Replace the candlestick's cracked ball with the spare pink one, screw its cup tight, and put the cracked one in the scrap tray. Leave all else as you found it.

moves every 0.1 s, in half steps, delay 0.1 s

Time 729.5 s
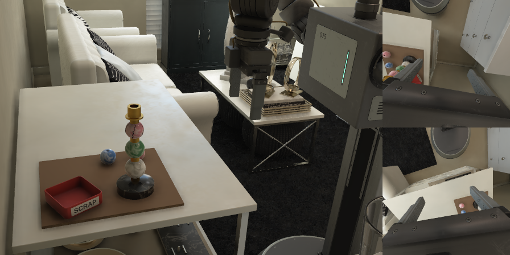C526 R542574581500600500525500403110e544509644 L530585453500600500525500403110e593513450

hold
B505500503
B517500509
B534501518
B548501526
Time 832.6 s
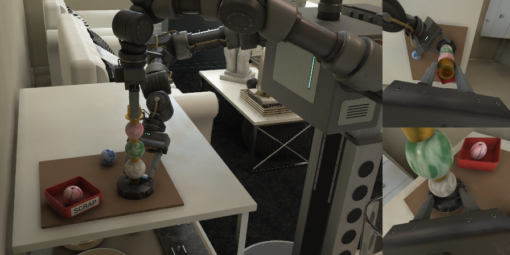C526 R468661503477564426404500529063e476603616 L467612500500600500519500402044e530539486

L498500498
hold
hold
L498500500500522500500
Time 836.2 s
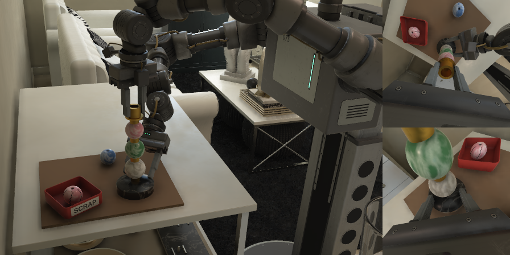C526 R468661503477564427404500529063e476603616 L467612500500600500577500564033e532533487

hold
hold
L500500498500498500500
hold
L500500498500498500519
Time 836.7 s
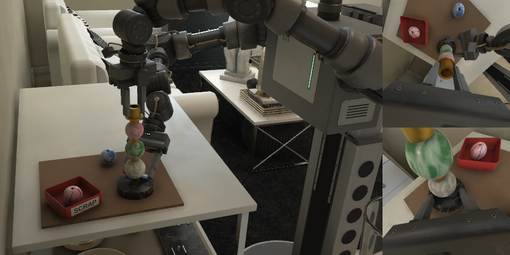C526 R468661503478564426404500529063e476603616 L467612500500600500576500566033e532534487

R500502500
hold
hold
R502498502 L500496500
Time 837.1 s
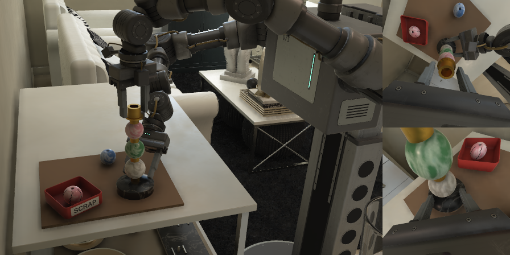C526 R468661503477564426404500529062e476603616 L467612500500600500575500566052e532533487

R505484517 L503478496
R510466532 L510460492
R517448550 L518446489
R522440561 L534448490
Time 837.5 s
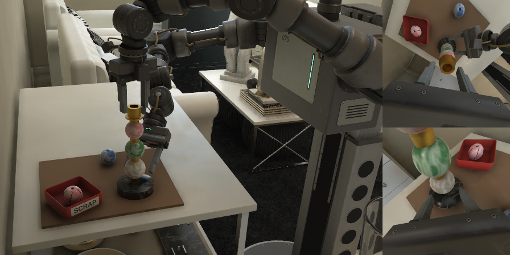C526 R469657508477564427404500529062e475601619 L468608499500600500575500566052e534531487

R522436571 L560456494
R523438575 L587466499
R525438576 L604470500
R524438571 L608470501
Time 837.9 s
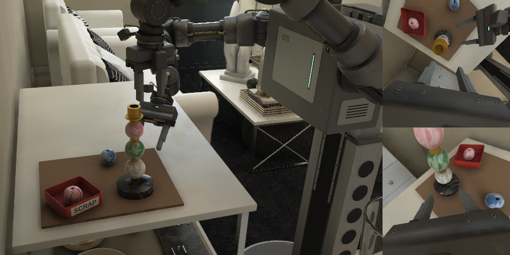C526 R473645521477564426404500529062e476593632 L480600498500600500575500566052e541522479

R520450558 L591474500
R513466541 L565482501
R506484521 L532492502
hold
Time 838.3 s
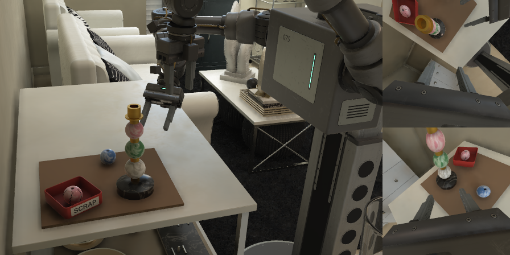C526 R477636532477564426404499529062e478586643 L496595498499600500575501566052e551514467

hold
hold
hold
hold
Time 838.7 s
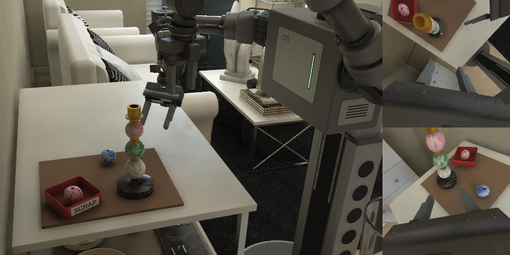C526 R477636532477564427404500529062e478585644 L497595499500600500575500566052e552513466

hold
L502500500
hold
hold
hold
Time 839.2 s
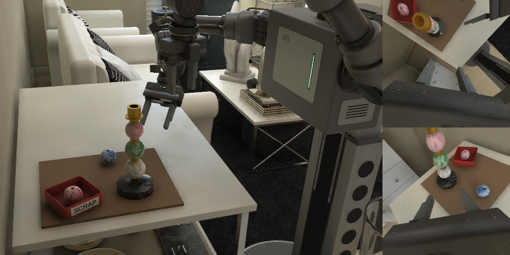C526 R477636532477564427404500529062e478585644 L497595499500600500575500566052e552513466

hold
hold
hold
hold
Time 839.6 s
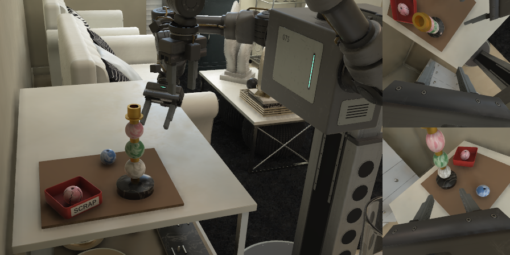C526 R477636532477564427404500529062e478585644 L497595499500600500575500566052e552513466

hold
hold
hold
hold
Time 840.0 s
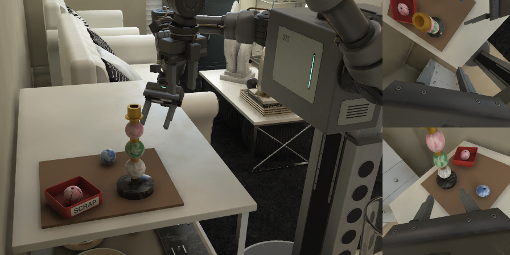C526 R477636532477564427404500529062e478585644 L497595499500600500575500566052e552513466

done
